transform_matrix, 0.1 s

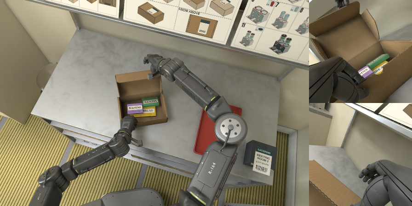R 675 -192 981, 8 28 -96, 97 18 13, 61, tips 13 2 105, 18 76 105, 3 76 106, -11 77 102, -23 78 91. L 499 -106 786, 25 -29 -92, -95 10 -29, 0, tips 13 -30 104, 18 -42 105, 4 -41 103, -11 -38 102, -23 -40 91. Base. Camera 158 -130 1829, 38 -7 -92, -13 -99 2
right matrix: -0.208 0.975 0.080 0.675 0.943 0.178 0.281 -0.192 0.260 0.134 -0.956 0.981; gripper: 0.061; thumb: 0.013 0.002 0.105; index: 0.018 0.076 0.105; middle: 0.003 0.076 0.106; ring: -0.011 0.077 0.102; little: -0.023 0.078 0.091
left matrix: -0.176 -0.952 0.250 0.499 -0.951 0.098 -0.293 -0.106 0.255 -0.289 -0.923 0.786; gripper: 0.000; thumb: 0.013 -0.030 0.104; index: 0.018 -0.042 0.105; middle: 0.004 -0.041 0.103; ring: -0.011 -0.038 0.102; little: -0.023 -0.040 0.091
base: 0.000 0.000 0.000

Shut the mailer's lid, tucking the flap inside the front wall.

right matrix: -0.187 0.982 0.003 0.652 0.948 0.180 0.261 -0.193 0.256 0.051 -0.965 0.970; gripper: 0.062
left matrix: -0.205 -0.910 0.361 0.499 -0.952 0.100 -0.288 -0.106 0.225 -0.403 -0.887 0.786; thumb: 0.010 -0.038 0.102; index: 0.017 -0.036 0.104; middle: 0.004 -0.039 0.102; ring: -0.010 -0.037 0.102; little: -0.023 -0.041 0.091
